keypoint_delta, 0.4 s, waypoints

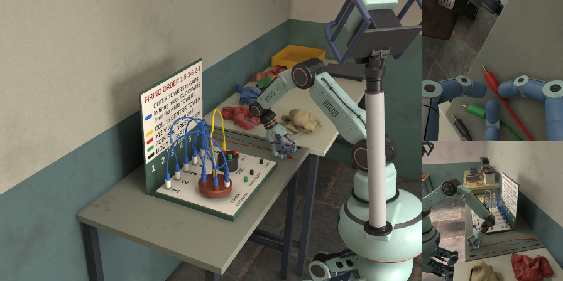R 351 1034 1834, 52 81 -27, -72 59 37, 17, tips 0 -17 132, 14 8 133, -14 8 133. Base. Camera 1048, 0 47 89, 100 0 0

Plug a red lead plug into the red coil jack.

R498508497503498499496503502t500500501i500500500m500500500
